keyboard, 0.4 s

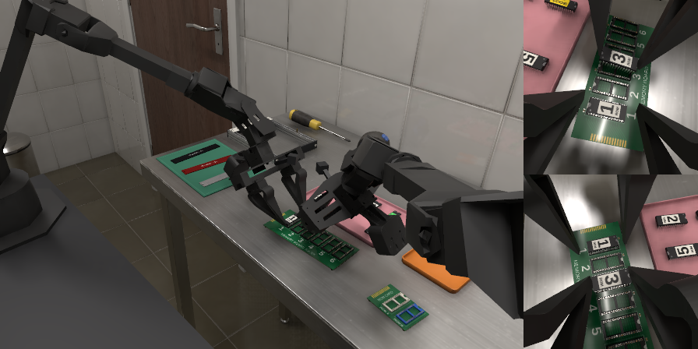R 88 434 584, -31 83 47, 73 -10 67, 36. L 49 448 624, 42 79 -45, -73 0 -68, 51. Camera 473, 0 51 86, 100 0 0

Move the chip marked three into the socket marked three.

R> f6 k1 j1 x10 L> f2
